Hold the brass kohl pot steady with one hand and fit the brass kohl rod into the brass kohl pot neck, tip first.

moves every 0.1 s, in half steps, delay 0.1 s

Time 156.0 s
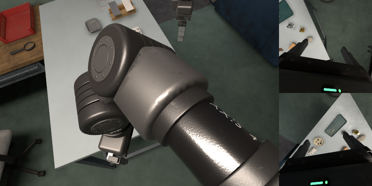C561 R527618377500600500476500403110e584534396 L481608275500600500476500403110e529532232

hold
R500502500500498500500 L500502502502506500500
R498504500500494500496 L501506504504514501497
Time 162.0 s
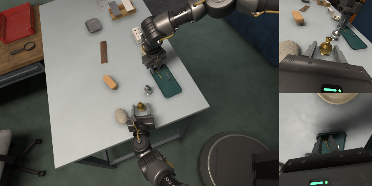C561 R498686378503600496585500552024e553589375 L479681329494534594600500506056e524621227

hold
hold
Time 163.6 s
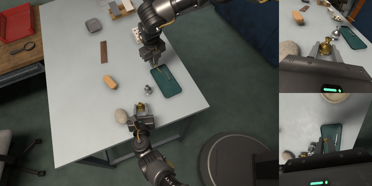C561 R497668376502600496585500552014e554577378 L479681329494534594600500506038e524621227

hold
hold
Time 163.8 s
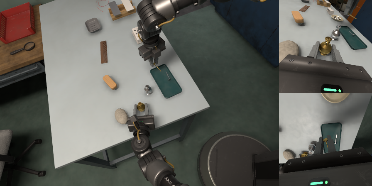C561 R497667375503600496585500552014e554576378 L479681329494534594600500506038e524621227

hold
hold
R497500494499496506500
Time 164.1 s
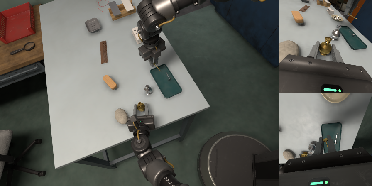C561 R497667375502600496585500552014e554576378 L479681329494534594600500506038e524621227

R494498487498490513500
R487494476498482525500 L500500500
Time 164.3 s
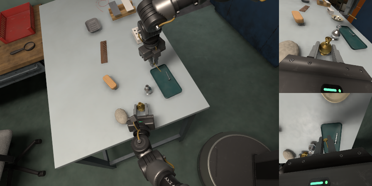C561 R497667375500600496584502554014e556575381 L479681329494534594600500506038e524621227

R483490463498476535500
R478488449500470545500
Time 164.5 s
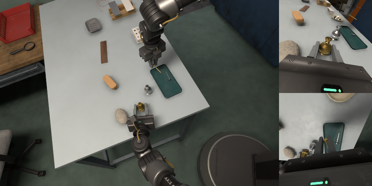C561 R496667373495600495582507557014e557575383 L479681329494534594600500506038e524621227

R475484442501466551500
R472482438502462557500
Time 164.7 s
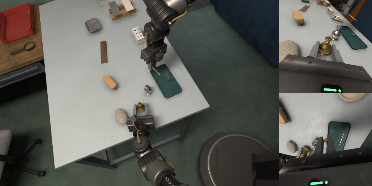C561 R494666369481598494574518565014e561574389 L479681329494534594600500506038e524621227

R472480436505462558500e539508546
R474482438511464559500
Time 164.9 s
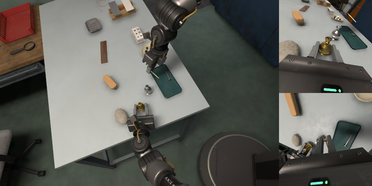C561 R490664361460591491557532576014e567575397 L479682329494534594600500506038e524621227

R474480438515468558500
R474480438517470560500
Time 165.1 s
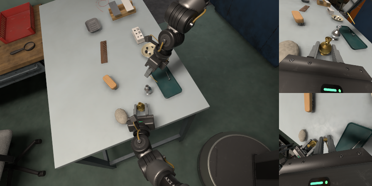C561 R488662355445583489540538583014e570577399 L479682329494534594600500506038e524621227

R474480438520470561500
R477480439523472561500
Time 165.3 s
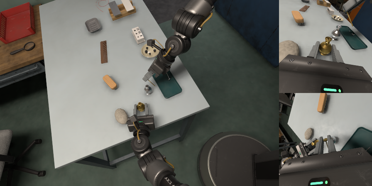C561 R486660350434574488528540587014e570579400 L479681329494534594600500506038e524621227

R479478441525476560500e497558493
R478476439527480560500e488568480
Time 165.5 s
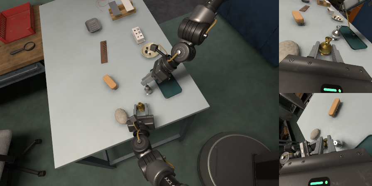C561 R483658344422560486512537592014e571584401 L479682329494534594600500506038e524621227

R480478439530484562500e488594470
R481478442529488560500e486610458
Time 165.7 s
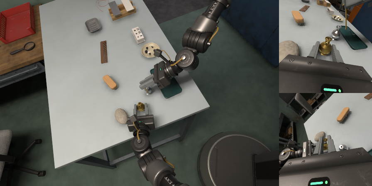C561 R481655337410541485496527596014e569594398 L479681329494534594600500506038e524621227

R485484450529492556500e489612449
R486490460525496546500e486592446
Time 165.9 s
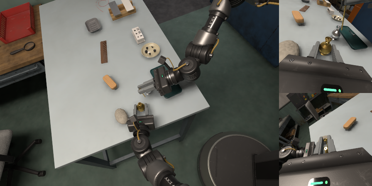C561 R479653331405526484488516598014e568604393 L479682329494534594600500506038e524621227

R490498467519498537500e489574449
R494504479513498524500e493552463
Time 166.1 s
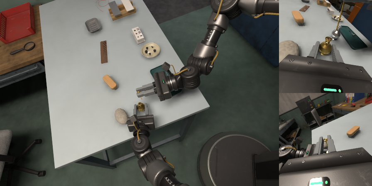C561 R478652328402513485486507599014e567611388 L479682329494534594600500506038e524621227

R498510488506498513500e502540479
R499510496503500506500e509528492
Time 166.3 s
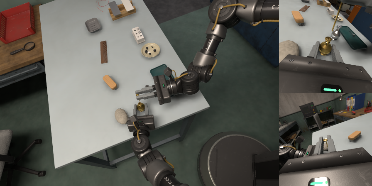C561 R478652326401508485485503599014e567614387 L479682329494534594600500506038e524621227

R502510500e509522496
Re506512499
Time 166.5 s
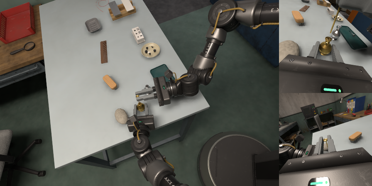C561 R477653326401506485485502599014e568616386 L479682329494534594600500506038e524621227

hold
R500500498
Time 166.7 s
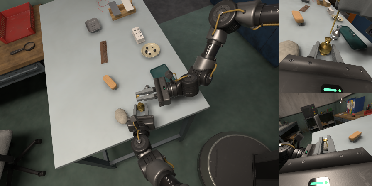C561 R478654326401505485485502599014e568618386 L479682329494534594600500506038e524621227

hold
hold
hold
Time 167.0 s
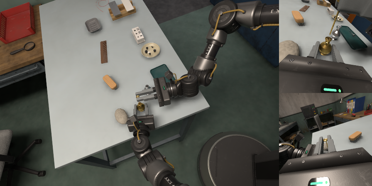C561 R478654326401505485485502599014e568618386 L479682329494534594600500506038e524621227

R500500500
R500504500
R500506500500500498500
R500510498
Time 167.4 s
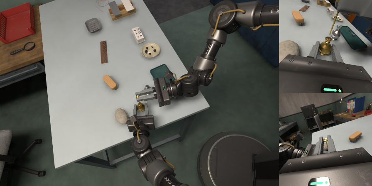C561 R477654326401505485485501599014e568618386 L479682329494534594600500506038e524621227

R500510498500500498500
R502512498
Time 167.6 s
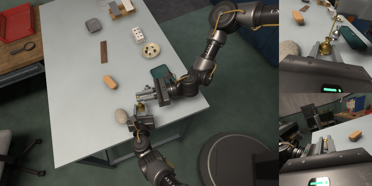C561 R477656326401506485485502599014e568619385 L479682329494534594600500506038e524621227

R500510500
R500512500
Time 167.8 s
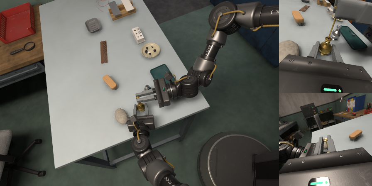C561 R477656325401507485485502599014e568619385 L479682329494534594600500506038e524621227

R500510500
R502512500
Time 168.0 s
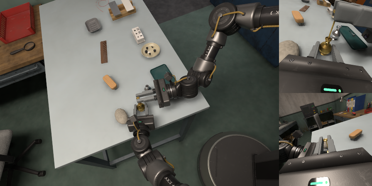C561 R477658326401507485485502599014e569620385 L479682329494534594600500506038e524621227

R502510500
R500512500
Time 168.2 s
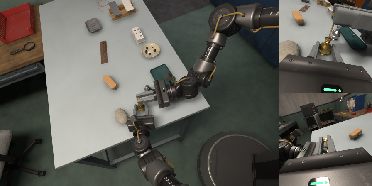C561 R477659326401507485485502599014e569621384 L479682329494534594600500506038e524621227

R500512500
R500512500
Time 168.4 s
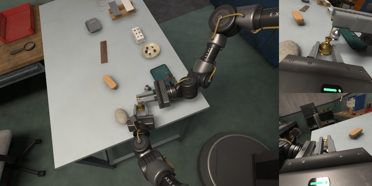C561 R477660326401507485485502599014e569622384 L479682329494534594600500506038e524621227

R502512500
R500512500
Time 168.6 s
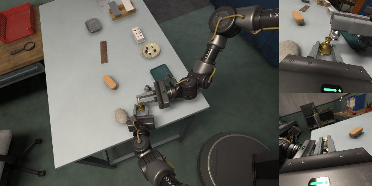C561 R477661326401507484485502599014e569622384 L479682329494534594600500506038e524621227

R500512500
R500512500
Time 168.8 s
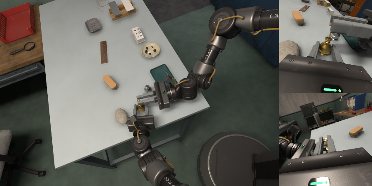C561 R477662326401507485485502599014e569623383 L479682329494534594600500506038e524621227

R502512500
R502512500
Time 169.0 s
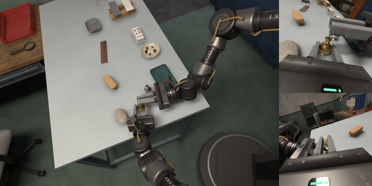C561 R477664326401507485485502599014e569624383 L479682329494534594600500506038e524621227

R500510500
R500510500
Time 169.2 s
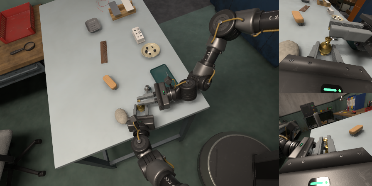C561 R477665326401507485485502599014e570625382 L479682329494534594600500506038e524621227

R500512498
R502512498
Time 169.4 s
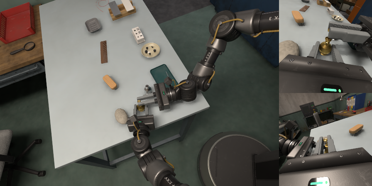C561 R477666326401507485485502599014e570626381 L479682329494534594600500506038e524621227

R500512500
R500512500
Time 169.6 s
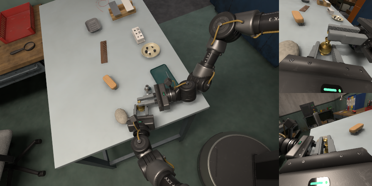C561 R477667325401507485485502599014e570626381 L479682329494534594600500506038e524621227

R500512500
R502508500
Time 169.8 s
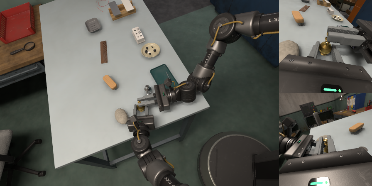C561 R477669325401507485485502599014e570627380 L479682329494534594600500506038e524621227

R502504500
R502504500
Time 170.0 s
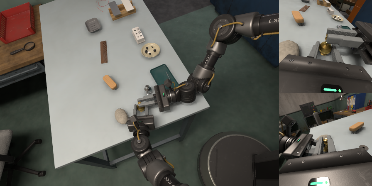C561 R477669325401506485485502599014e570628380 L479682329494534594600500506038e524621227

R500500500
hold
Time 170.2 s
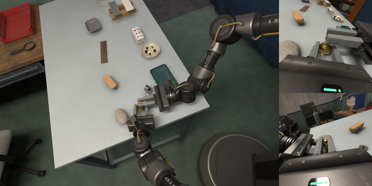C561 R477669325401506485485502599014e570628380 L479682329494534594600500506038e524621227

hold
hold
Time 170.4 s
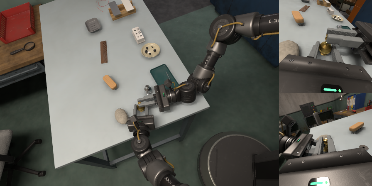C561 R477669325401506485485502599014e570628380 L479682329494534594600500506038e524621227

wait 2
R500500500500500500516
hold
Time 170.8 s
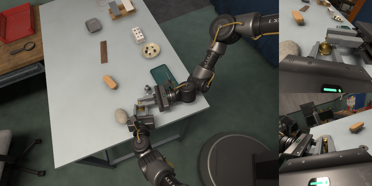C561 R477669325401506485485502599018e570628380 L479682329494534594600500506038e524621227

hold
hold
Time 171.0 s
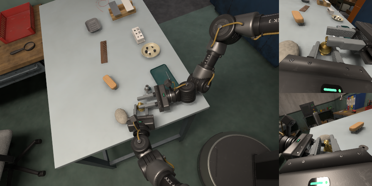C561 R477669326401506485485502599030e570628380 L479682329494534594600500506038e524621227

R502498500 L500500500500500500510
R504496501
R506496501 L502500500500500500513
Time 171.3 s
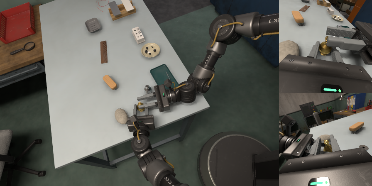C561 R477669325401507485485502599030e570628380 L479682329494534594600500506038e524621227

R511494502
R516490501 L500498498500500500510
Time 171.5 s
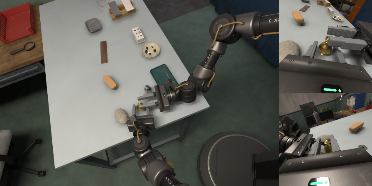C561 R478669326401507485485502599030e571627381 L479682329494534594600500506051e524621227

R523486504 L499496494
R527484503 L501494486
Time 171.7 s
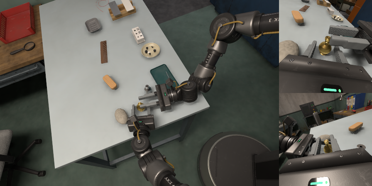C561 R479668326401507485485502599030e571627382 L479682329494534594600500506061e524621227

R532480506 L503488473
R536474506 L503480459
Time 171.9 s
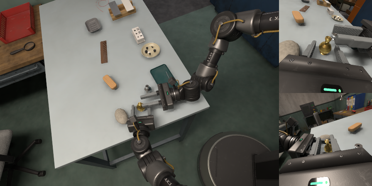C561 R482667326401507485485502599030e572626384 L479681328494534594600500506061e523621226

R540470505 L502468447
R542468504 L505460438500500500503
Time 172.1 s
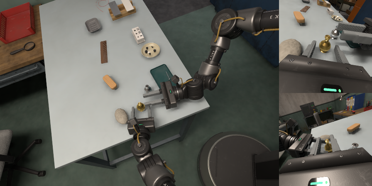C561 R485664327401507485485502599030e573626386 L479679324494534594600500507061e521618221

R538470505 L504450436
R531474504 L505448438
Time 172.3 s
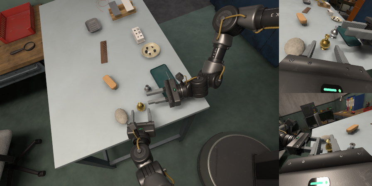C561 R489661327401507485485502599030e575625389 L479676318494534594600500507061e518614214

R523480504 L503456451
R515486503 L504470467
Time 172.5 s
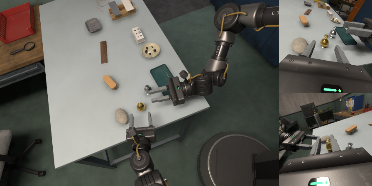C561 R493659328401507485485502599030e576624391 L480670312493534594600500507064e516608206

L501484484
R502498500
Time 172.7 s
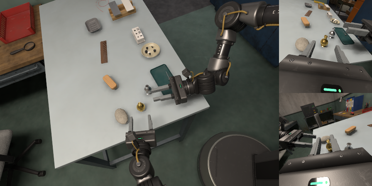C561 R494657328401507485485502599030e577624392 L480667308493534594600500507064e515605201

L500498500
hold
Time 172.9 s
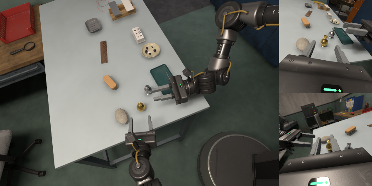C561 R495657328401507485485502599030e577624392 L480666308494534594600500507064e515604201

hold
hold
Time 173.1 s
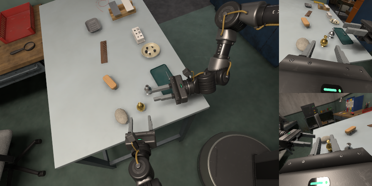C561 R495657328401507485485502599030e577624392 L480666308494534594600500507064e515604201

hold
hold
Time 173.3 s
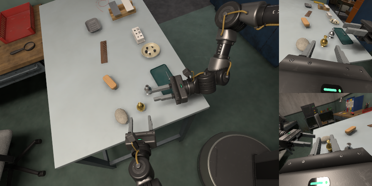C561 R495657328401506485485502599030e577624392 L480666308494534594600500507064e515604201

hold
hold
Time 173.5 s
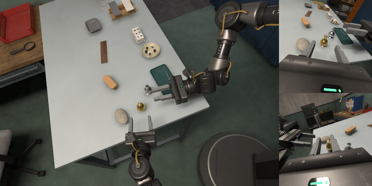C561 R495657328401506485485502599030e577624392 L480666308494534594600500507064e515604201

hold
hold
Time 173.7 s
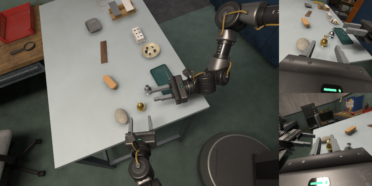C561 R495657328401506485485502599030e577624392 L480666308494534594600500507064e515604201

done
